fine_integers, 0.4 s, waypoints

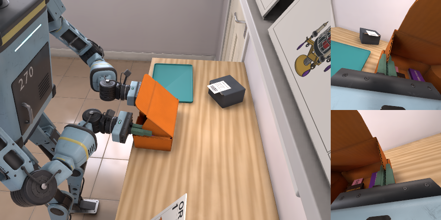R 487 -57 81, 99 -6 -9, -7 -100 -6, 3. L 498 139 86, 100 3 -9, 4 -100 6, 2. Base. Camera 613 -734 811, -7 74 -67, 99 10 0
48713,-5690,8080,23127,-1421,21164,341,49830,13931,8625,23054,1108,20997,215,0,0,0

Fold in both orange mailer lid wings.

48631,-5624,8010,23305,-1402,21174,1325,49847,13928,8602,23031,1106,21023,0,-11,6,2
